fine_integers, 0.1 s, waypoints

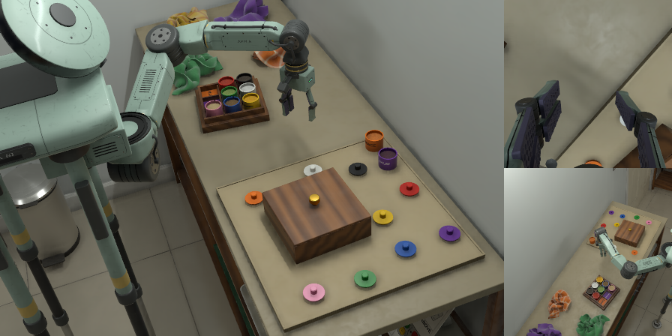R 716 113 127, -1 0 -100, 59 -81 -1, 68. Base. Camera 214 -1371 1290, 17 74 -65, 94 -32 -12
71591,11305,12739,-29811,-9754,140,6758,0,0,0

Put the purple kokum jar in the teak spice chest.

78243,3909,12692,-29799,-9988,11,6759,8,-38,-2
